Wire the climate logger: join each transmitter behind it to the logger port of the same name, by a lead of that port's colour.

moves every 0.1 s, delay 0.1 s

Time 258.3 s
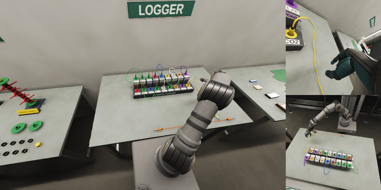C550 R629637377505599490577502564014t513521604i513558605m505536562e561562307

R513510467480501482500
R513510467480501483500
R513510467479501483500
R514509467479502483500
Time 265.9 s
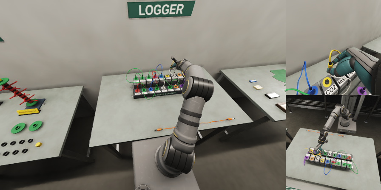C550 R561619433453572551573500568002t513529604i513550606m505538553e550565316

R497518503t500506498i501493498
Rm500500501
R500504500t501507498
R500501500
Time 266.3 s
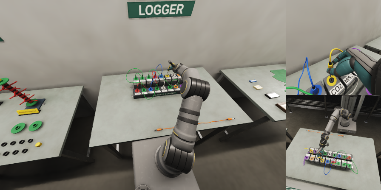C550 R558626435452571552573500568003t512529605i513550606m505538553e551569319

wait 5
R501500500
hold
hold
hold
R502505499
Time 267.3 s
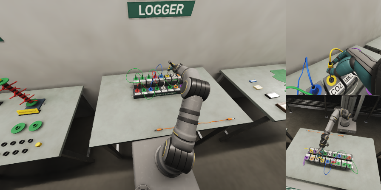C550 R558627435452571552573500568003t513528605i513550606m505538554e551569319

R503511499
R503515499
R502516499
R501513500
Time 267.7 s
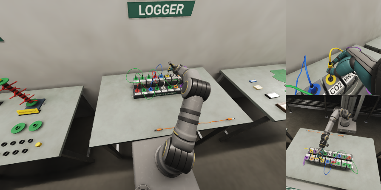C550 R559629435452571552573500568003t513528605i513550606m505538554e552570319

R501511500
R500509500
R500508500
hold
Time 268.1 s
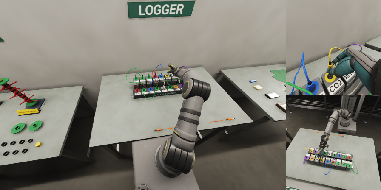C550 R559633435452571552573500568003t513528605i513550606m505538554e553571320

hold
hold
hold
hold
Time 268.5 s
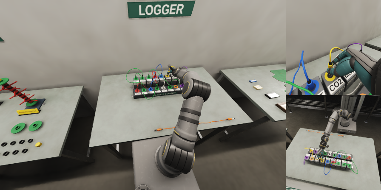C550 R559635435452571552573500568003t513528605i513550606m505538554e554572320

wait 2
R499501500t501512496i502487495m500499501
R499503499t502518493i504481492
R499506499t502521492i504479491m500500499
R499507500
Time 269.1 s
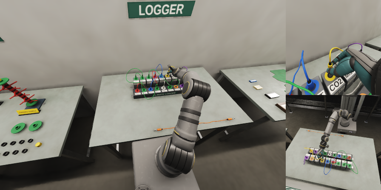C550 R559635435452571552573500568002t513529604i517549606m506537555e554572320

R500509500t502524490i497477489
R499511500t503523491i502477489
R499514499t504524490i504476488
R499516500t504527487i504472485
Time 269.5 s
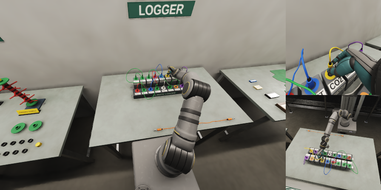C550 R559637435452571552573499568001t512530604i515550606m506537553e554573321

R499517500t505531484i506469482
R499519500t505534481i507466479
R499520500t505537477i508463475
R499517500t505538476i508462474
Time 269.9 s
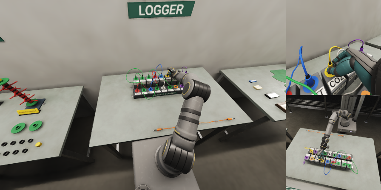C550 R559640435452570552573499568001t513530604i514549606m506537553e555575322

hold
Rt505537478i508462474
R499507500t502528486i505470483m500500502
R500503500t500508496i501490495m500500504
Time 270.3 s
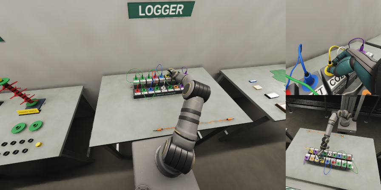C550 R559642435452570553573498568000t514531604i514550606m506537553e556576323

R500502500t499493500i499506499m500500506
Rt498490501i498508500m500500504
Rt498490500i499508500
Rt499494500m500500502
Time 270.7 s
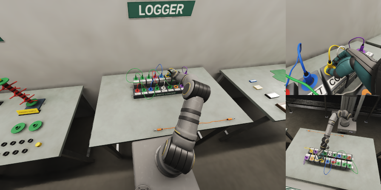C550 R559642435452571552573500568008t514525604i513554605m506537559e556575322

Rt500499500i500501500
Rm500500502
R501498499
R506493494m500500501
